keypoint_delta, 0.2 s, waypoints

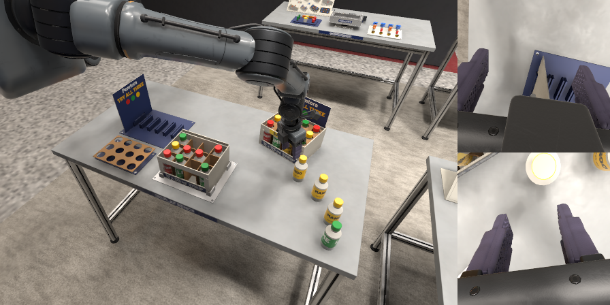R 231 669 724, 17 98 10, 50 0 -87, 50. L -409 541 1312, 4 100 5, 93 -2 -36, 94. Base. Camera 826, 1 68 73, 100 -1 0

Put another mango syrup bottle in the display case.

R536511506516498503506498497 L500500500 B500500500
